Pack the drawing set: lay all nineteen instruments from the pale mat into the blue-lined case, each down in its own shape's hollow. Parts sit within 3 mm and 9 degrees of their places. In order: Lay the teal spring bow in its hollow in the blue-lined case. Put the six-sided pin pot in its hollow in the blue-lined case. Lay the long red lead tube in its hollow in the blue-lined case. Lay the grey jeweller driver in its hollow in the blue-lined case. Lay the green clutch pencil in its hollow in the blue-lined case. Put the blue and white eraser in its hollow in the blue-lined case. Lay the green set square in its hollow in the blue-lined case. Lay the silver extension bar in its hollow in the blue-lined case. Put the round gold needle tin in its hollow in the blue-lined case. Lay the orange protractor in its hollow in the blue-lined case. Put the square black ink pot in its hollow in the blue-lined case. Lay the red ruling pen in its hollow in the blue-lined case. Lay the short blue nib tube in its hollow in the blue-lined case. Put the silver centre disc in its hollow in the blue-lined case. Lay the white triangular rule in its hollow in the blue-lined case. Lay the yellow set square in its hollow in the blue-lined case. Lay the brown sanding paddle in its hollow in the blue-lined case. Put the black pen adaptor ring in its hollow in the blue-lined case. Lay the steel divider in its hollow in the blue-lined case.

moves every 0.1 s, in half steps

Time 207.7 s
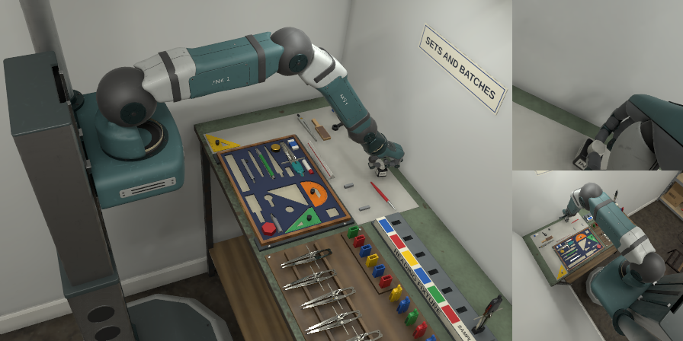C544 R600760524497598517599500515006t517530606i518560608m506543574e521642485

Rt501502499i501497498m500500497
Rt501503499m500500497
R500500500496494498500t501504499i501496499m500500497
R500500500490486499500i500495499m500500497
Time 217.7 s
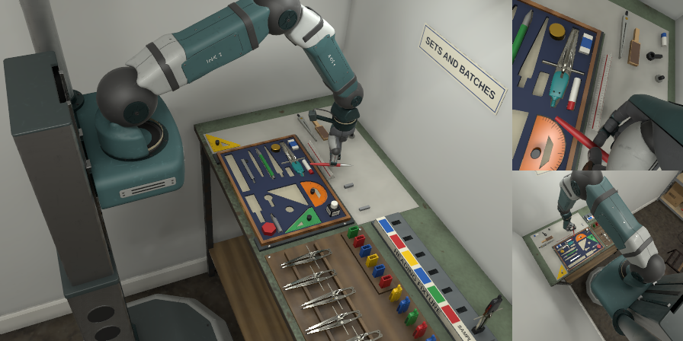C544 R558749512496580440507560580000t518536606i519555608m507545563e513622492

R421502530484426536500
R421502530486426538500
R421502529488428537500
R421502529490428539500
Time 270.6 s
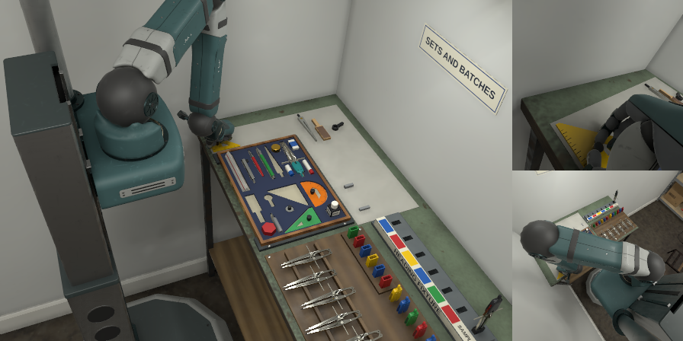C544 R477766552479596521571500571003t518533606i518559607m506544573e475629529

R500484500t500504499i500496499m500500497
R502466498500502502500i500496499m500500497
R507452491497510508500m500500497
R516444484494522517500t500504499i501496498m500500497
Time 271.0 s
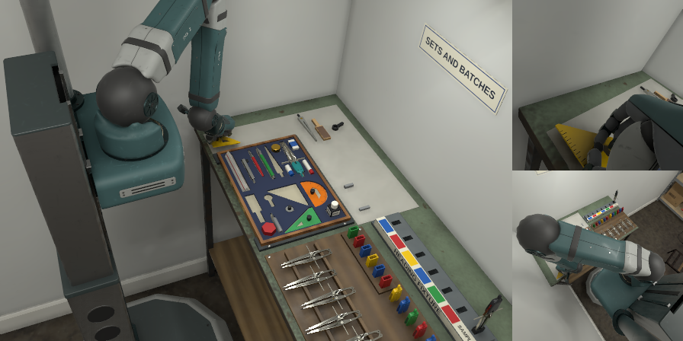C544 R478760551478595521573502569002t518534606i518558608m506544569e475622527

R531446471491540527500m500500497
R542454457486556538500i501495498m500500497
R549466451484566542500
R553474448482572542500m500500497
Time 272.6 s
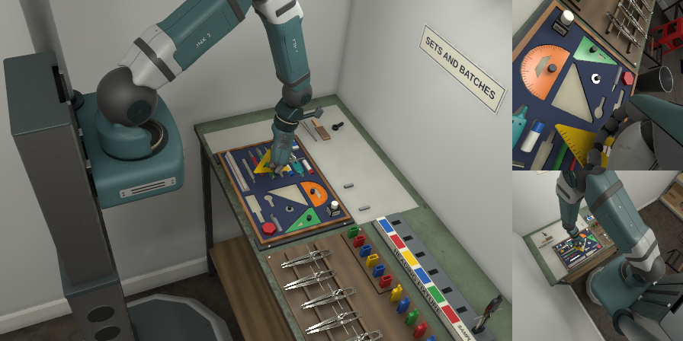C544 R520746511477587543482540410002t518534606i519558608m506545563e503607495

R550502459460568518500
R546506459459562516500
R540512464463552514500
R533520470469542511500
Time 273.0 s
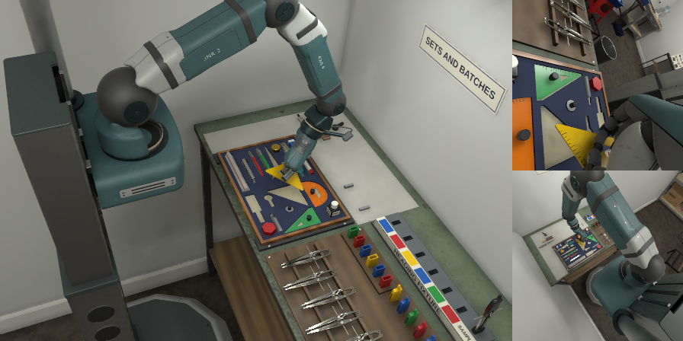C544 R531748502482595525439510422002t518534606i519558608m506545563e512619491

R520530482479526506500
R507534493490512503500
R502522500
hold
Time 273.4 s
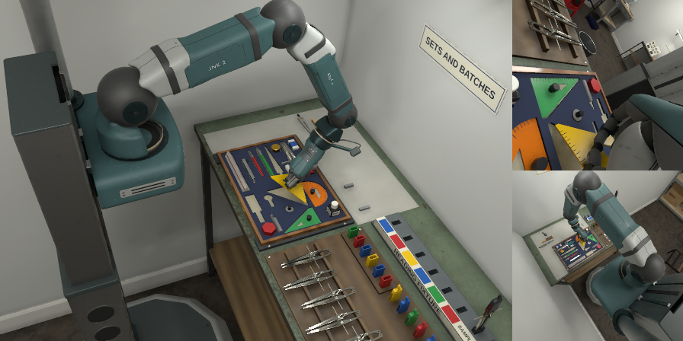C544 R534754499482597518429499429002t518534606i519558608m506545563e516629490

hold
hold
R500500500
R500500500500500500500
R502502498498500504500
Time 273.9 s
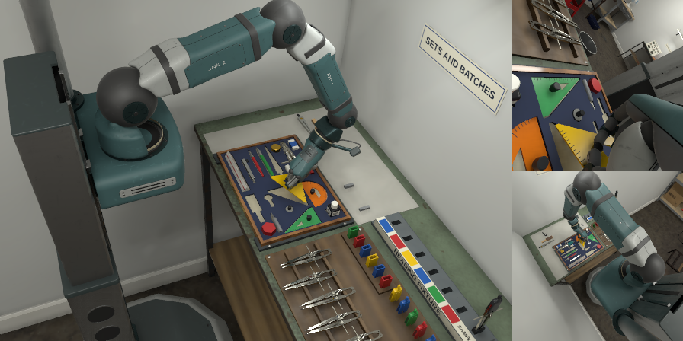C544 R534754499482597518429499429002t518534606i519558608m506545563e516629490

R504502498499498508500
R504502498499498508500
R504504498499498508500
R500510500
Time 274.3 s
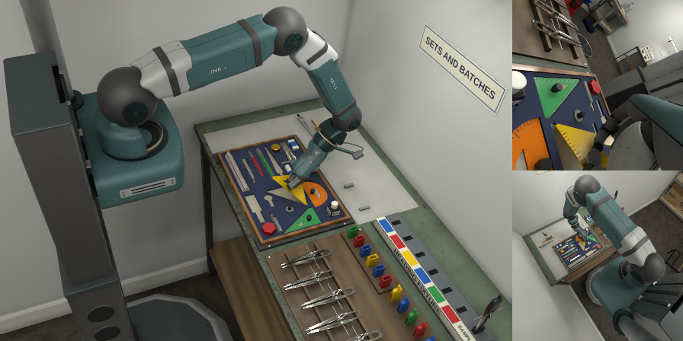C544 R535755498475596517430494429002t518534606i519558608m506545563e517633490

R498516504498500500500
R493520507498500498500
R491520509498500498500
R493520507498500498500
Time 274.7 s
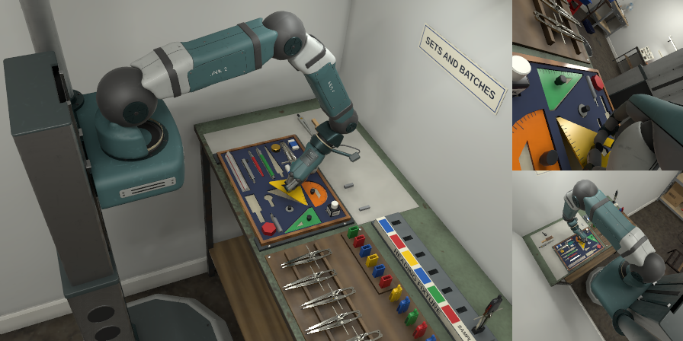C544 R533759500476596515430494429002t518534606i519558608m506545563e517636492

R494520505
R496520502500500498500
R500516500
hold
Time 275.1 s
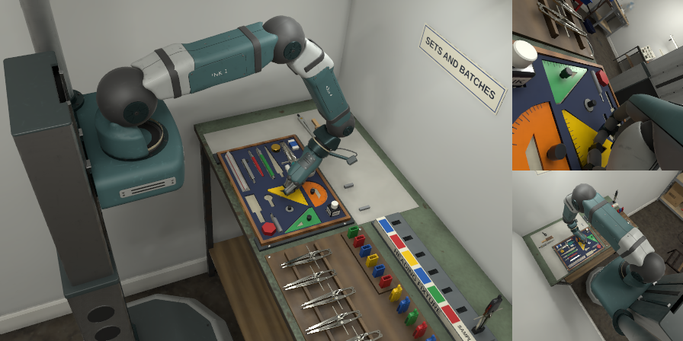C544 R532762500477596514430494429002t517534606i519557608m506545563e517639493

hold
R500498500
hold
hold
hold
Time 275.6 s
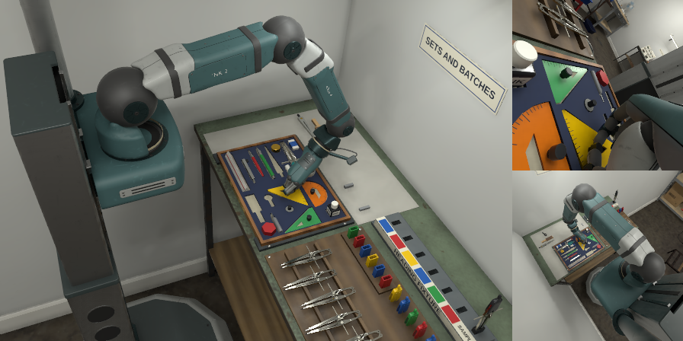C544 R532762500477596514430494429002t517534606i519557608m506545563e517639493

R500498500498500504500
R500500500499498506500
R500504502
R500508502t501503499i501496497
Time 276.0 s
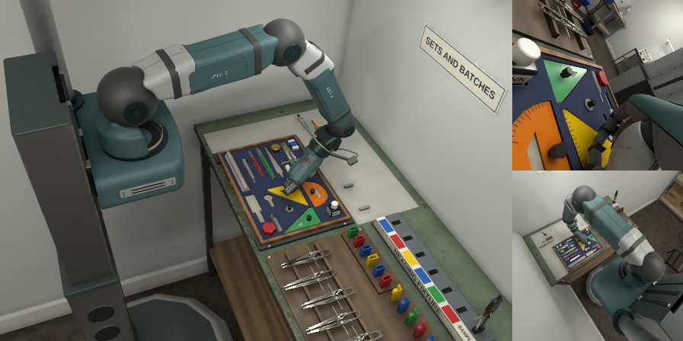C544 R532763501475596514431492428002t517534606i519557608m506545563e517641493

R498506500498500500500t500501500i500499499
Rt500499500i500501500
Rt500496501i500503500
R500500498500500500500t500495501i500504500
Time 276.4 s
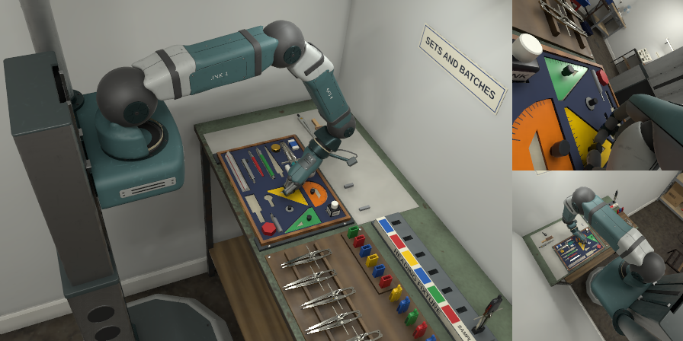C544 R532763501474596513431491428004t517533607i519559608m506545563e517642493

Rt500496500
Rt500500499i499504500m500499504
Rt500501499i499502500m500498507
Rm500498507
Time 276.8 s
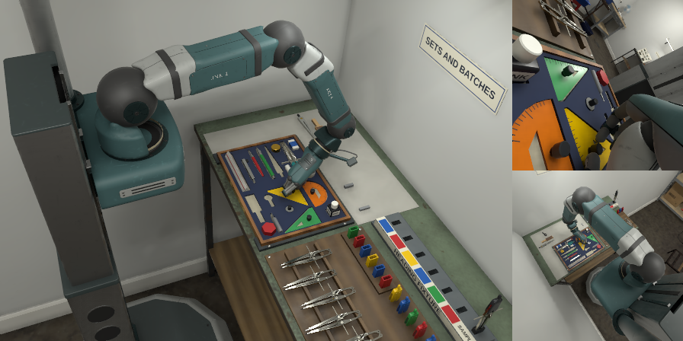C544 R532763501474596513431491428009t517530606i518563608m506543566e517642493

Rm500500506
Rm500501505
hold
hold
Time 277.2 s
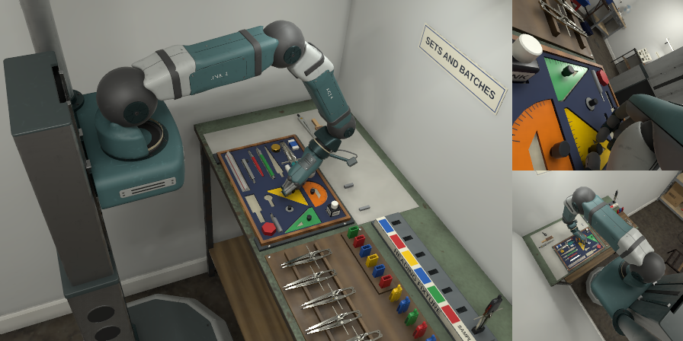C544 R532763501474596513431491428008t517530606i518564608m506543573e517642493

R500482500
R502464502502498500500t499494500i499506500
R507460513514488497500t499492502i499507500
R513466529525474493500t499494501
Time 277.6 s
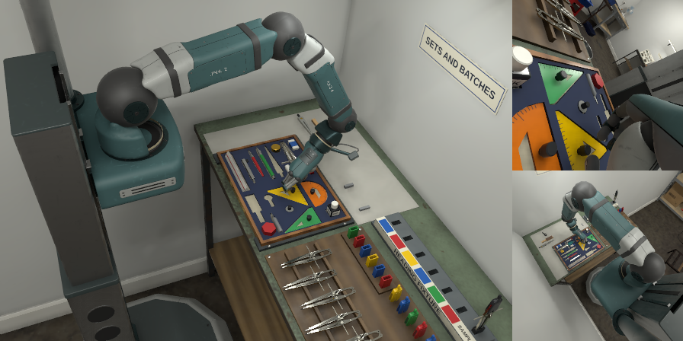C544 R533758502475595516433495426016t517525607i517568608m506544574e516636493

R519478546537460490500t500497500
R526492556545448487500
R529498561549438485500t500500499
R531500563548434483500
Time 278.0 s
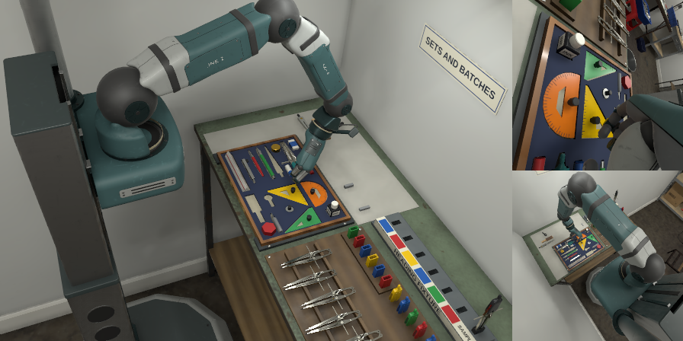C544 R538755514473589536466526410020t517523607i517570608m506544574e513628495

R531500565546430481500
R533500565542430477500
R533500563538428476500
R533500563533428474500
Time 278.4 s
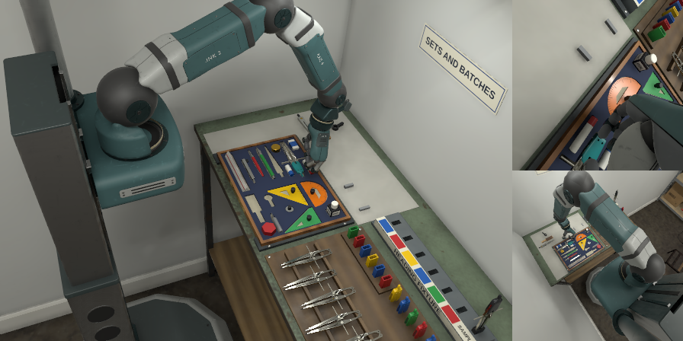C544 R544754529462580546520555419019t517523606i517571608m506544574e510624498

R533500565529426471500
R533500565527426467500
R533500565522426465500
R533502565518426464500
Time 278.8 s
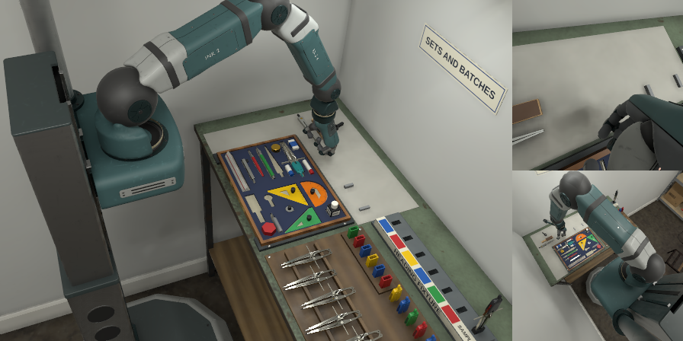C544 R551754543456581539569558457019t517523606i517571608m506544574e508625501

R533502567514426460500
R531500567512430459500
R529502561508434459500
R526504558504440459500
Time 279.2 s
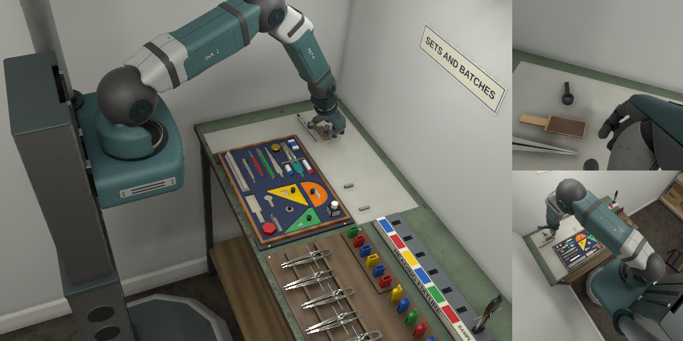C544 R558755557465591524594535506019t517523606i517571608m506544574e506629505

R521512548502450464500
R518520540501462470500
R511530527502476480500
R505534512501490490500
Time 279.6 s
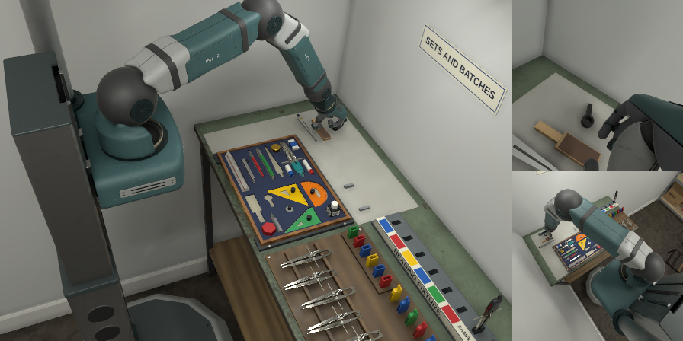C544 R562759565480597516593514535019t517523606i517571608m506544574e506636508

R502522502
R500508500
R500500500500500500500
hold
R500502498
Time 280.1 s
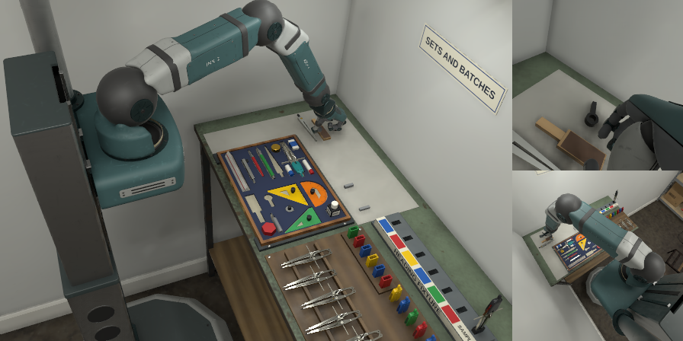C544 R562762566481597516592513536019t517523606i517571608m506544574e506639508

R496508498
R494512499
R496516498
R500518498
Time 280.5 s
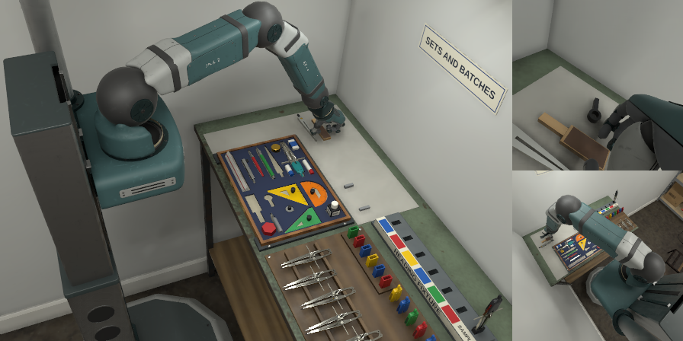C544 R561764565480597516592513536019t517523606i517571608m506544574e506640509

R500516500
R500510500t501505500i501495500
R500506500
Ri501495500
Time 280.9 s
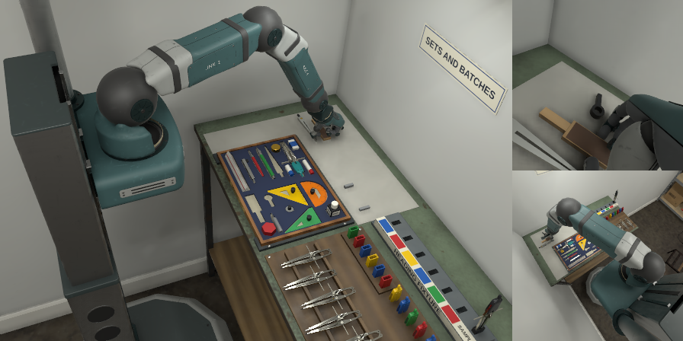C544 R562767565481597516592513536014t517526606i517567608m506544574e506643509

Rt500502500i500495500
Ri500497500
Rt499499499i500498498
Rt500503498i501496497m500500497
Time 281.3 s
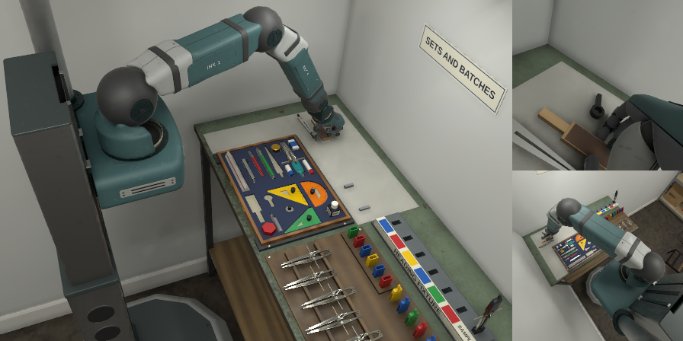C544 R562767565481597516592513536013t517526606i518564608m506544574e506643509

Rt500505498i501494497
R500496500m500500497
R500484500t500506498i501492497m500500497
R500468498500498498500t500507498i501491497m500500497
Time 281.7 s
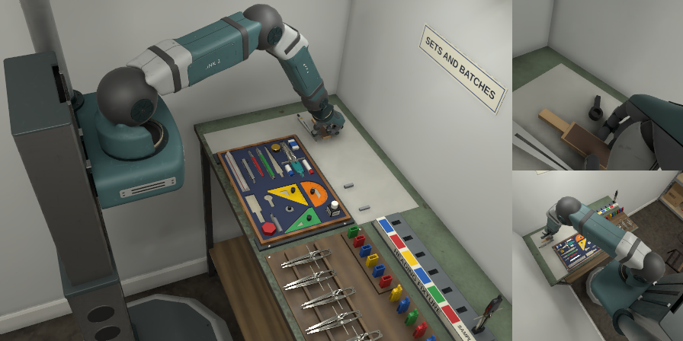C544 R562765565481597516592513536012t517528607i517565608m507544569e506641509

R498452496498496498500m500500497
R493444493492490501500m500500497
R482444478478474500500
R468452461466454502500m500500497
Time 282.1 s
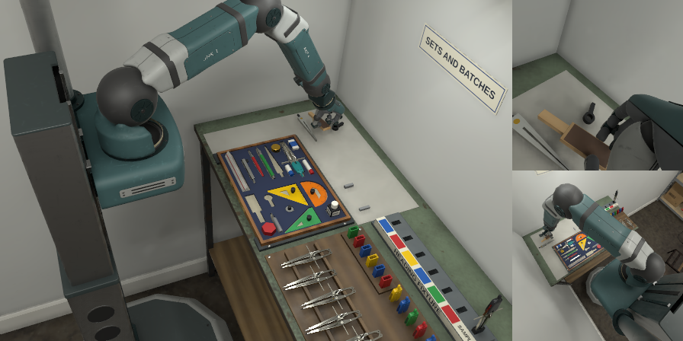C544 R559753561480598503586516548012t517527607i517564609m507544566e505630507

R459464450460440504500
R454478445458432506500
R454488445459428508500t501507496m500501498
R452496445461426512500
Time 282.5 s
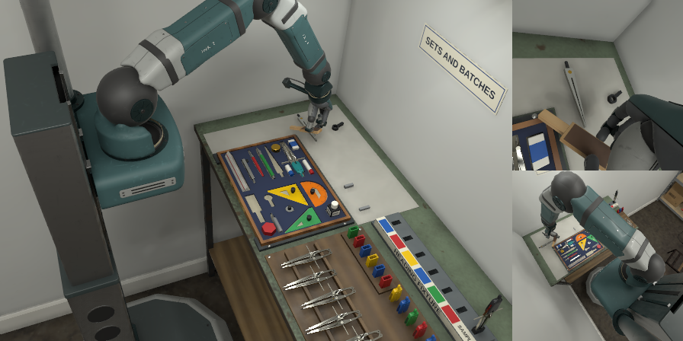C544 R549749548485592464553538576012t518528607i517564609m507544563e503621506

R452498445465424514500
R452500443470422517500
R452502443472422521500
R452502443474422523500
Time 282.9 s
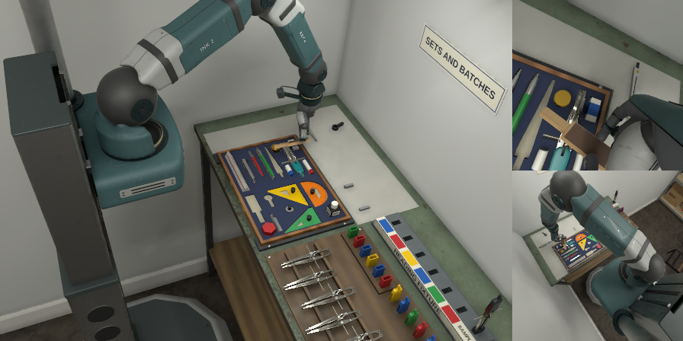C544 R540748534502581441500559581012t518528607i517564609m507545563e502619506

R452502443479422526500
R450502443483422530500
R450502441485424532500
R450502441490424535500
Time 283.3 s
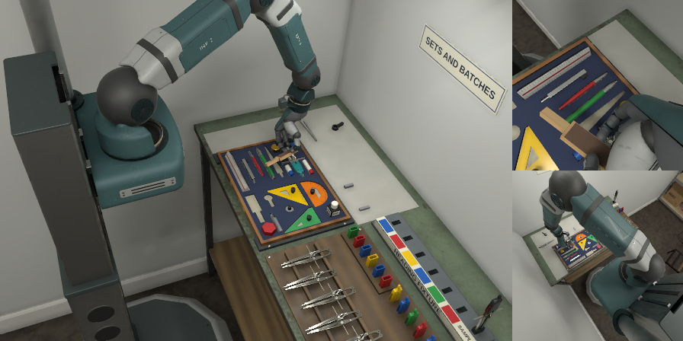C544 R530748522521576439445561557012t518528607i517564609m507545563e501618506

R450500441492426539500
R449500439496428543500
R449502439501430544500t499506497
R449502439503432548500
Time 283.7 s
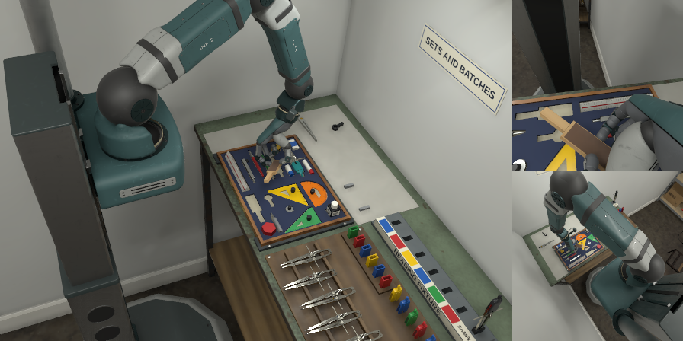C544 R520749509527583452409538516012t518528607i517564609m507545563e501618505

R449500437507434552500
R449502437512440553500
R452510441514446553500
R456520446515456549500
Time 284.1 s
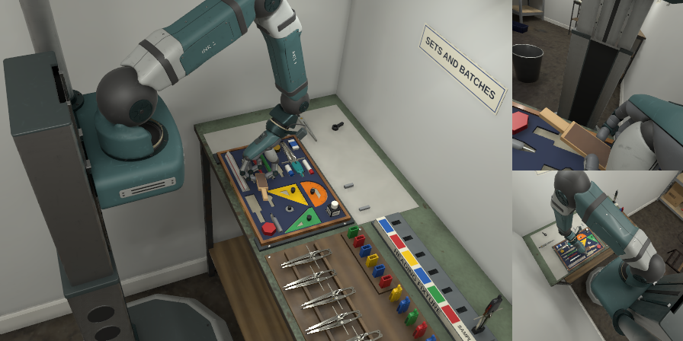C544 R509751496509594468403501475012t518528607i517564609m507545563e504619503

R468532461512470537500
R479542476509482525500
R489544489
R496540498502498502500
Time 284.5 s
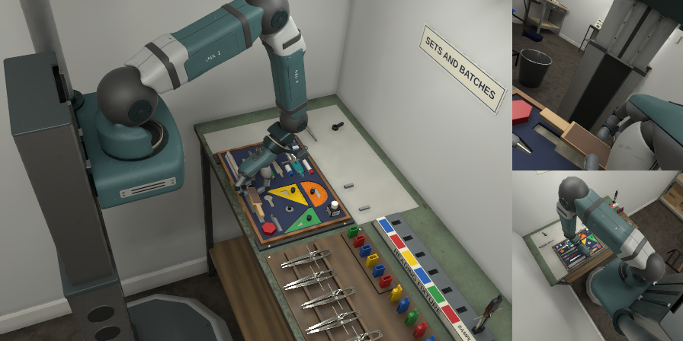C544 R504759492497596474408488464012t518528607i517564609m507545563e508628502

R498524500
R500508500500500500500
hold
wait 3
R500498500
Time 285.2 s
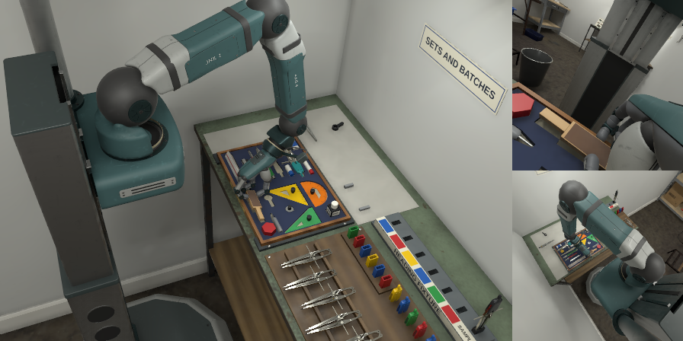C544 R504761492497597474408488464012t518528607i517564609m507545563e509631503

hold
hold
hold
R500500500504496502500
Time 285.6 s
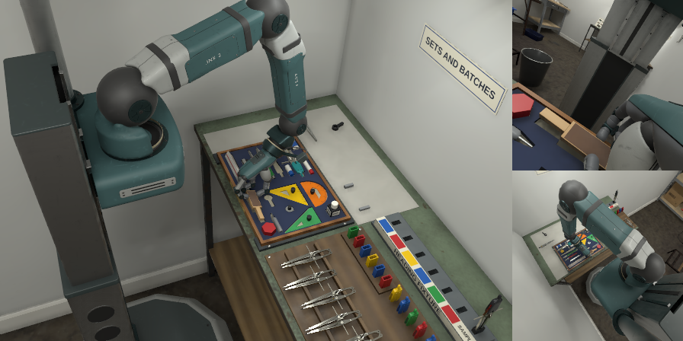C544 R504761492497597474408488463012t518528607i517564609m507545563e509631503

R500500500506494503500t498506497i502491495
R500500500506494503500
R502502500506494501500
R502508500
